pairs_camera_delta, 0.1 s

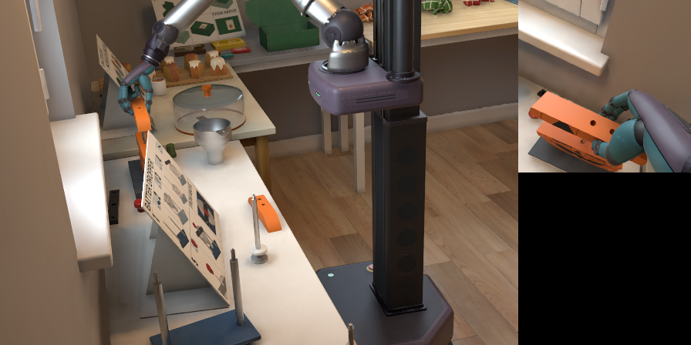R -347 -183 2093, 16 98 12, -96 18 -20, 30, tips 15 24 124, 24 69 125, 6 69 125, -10 42 56, -22 41 51. Base. Camera 1668, -8 -90 -42

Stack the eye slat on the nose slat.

position x=+1 y=+6 z=+2 rotation rx=-0.2 ry=+0.0 rz=-0.1 grip=-15 thumb thumb_x=+3 thumb_y=+32 thumb_z=-12 index index_x=-2 index_y=-17 index_z=-5 middle middle_x=+0 middle_y=-17 middle_z=-6 ring ring_x=+0 ring_y=+0 ring_z=+1 little little_x=+1 little_y=-1 little_z=+1 | base forward=+0 left=+0 turn_left=+0.0
